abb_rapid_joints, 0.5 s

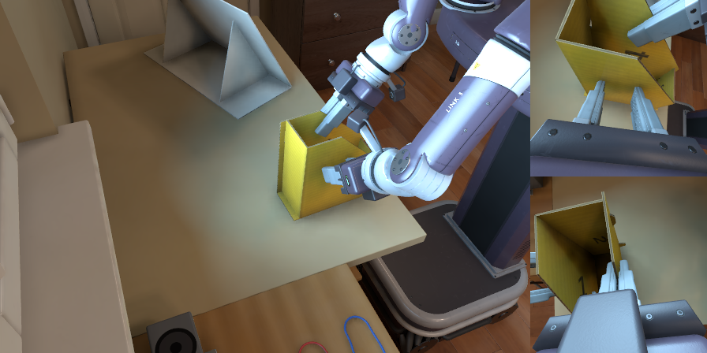R joints -30 18 41 99 55 -23 -33, 495 -21 157, 63 0 -78, 5 -100 4, 6. L joints 7 36 41 70 -118 -57 -139, 504 79 138, 6 -74 -67, -100 -9 1, 40. Torso joints 703. Base. Camera 836 564 729, -25 -64 -73, -93 36 0
T_ROB_R: MoveAbsJ [-29.8,18.4,40.7,98.9,55.5,-22.6,-32.8], vmax, fine, tool0;
T_ROB_R: g_MoveTo 6.4;
T_ROB_L: MoveAbsJ [7.1,35.7,41.3,70.0,-117.9,-56.6,-139.0], vmax, fine, tool0;
T_ROB_L: g_MoveTo 40.3;
Set_torso [703.5];
Set_base [0.0,0.0,0.0];

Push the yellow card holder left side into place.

T_ROB_R: MoveAbsJ [-29.9,18.0,40.8,99.2,55.0,-22.4,-32.7], vmax, fine, tool0;
T_ROB_R: g_MoveTo 35.4;
T_ROB_L: MoveAbsJ [9.5,33.3,40.7,71.6,-119.8,-58.5,-138.2], vmax, fine, tool0;
T_ROB_L: g_MoveTo 40.4;
Set_base [0.0,-0.1,0.0];
